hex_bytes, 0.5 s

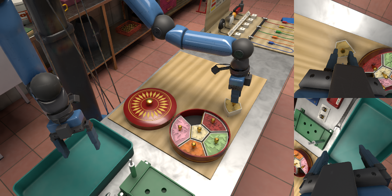R -249 574 375, 21 94 -27, -97 18 -13, 94. L 320 659 648, 10 99 -6, -49 0 -87, 32. Camera 747, -5 70 71, 100 8 0

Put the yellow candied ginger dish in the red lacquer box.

8008008008008008000007E18018C3800800800A91
